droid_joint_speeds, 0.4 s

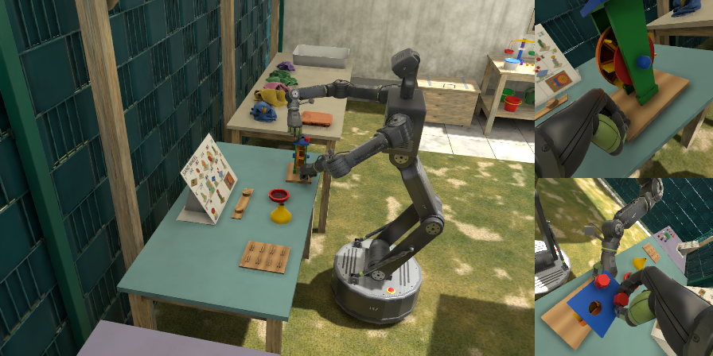R joints 85 18 -85 58 119 -79 -74, 536 -37 227, 1 0 -100, -36 93 -1, 19, tips 14 30 124, 24 64 125, 7 64 125, -10 40 60, -21 40 55. L joints 64 36 -107 105 8 -43 102, 455 37 28, 5 -32 -95, -97 23 -12, 0, tips 21 -44 80, 17 -48 124, 6 -44 75, -10 -40 66, -22 -38 60. Torso joints 467. Base. Camera 208 2113 1282, 19 -83 -52, -97 -23 2

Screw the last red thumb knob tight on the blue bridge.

[0.13, 0.42, -0.27, 0.85, -0.42, 0.94, 1.57, 0.96, 0.003, 0.001, 0.000, 0.000, 0.000, 0.000, -0.001, -0.003, 0.000, 0.000, 0.001, -0.003, -0.002, 0.003, -0.007, 0.01, 0.00, 0.00, 0.01, 0.01, 0.00, 0.00, 1.00, 0.000, 0.000, 0.000, 0.000, -0.003, 0.000, 0.000, 0.000, 0.000, 0.000, 0.000, 0.000, 0.000, 0.000, 0.000, -0.003, 0.000, 0.000, 0.000]
